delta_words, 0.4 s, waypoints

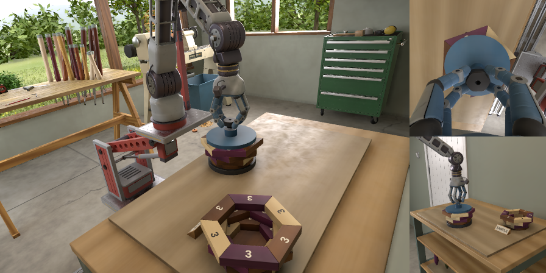R 54 312 743, 0 100 0, -90 -1 43, 24, tips 19 -20 146, 18 20 146, -18 22 146, -18 -21 146. Base. Camera 472, -4 43 90, 100 8 0

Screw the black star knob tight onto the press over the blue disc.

R right 0 cw 19 close 15t500505499i502493498m502490497r502509498 B500500500
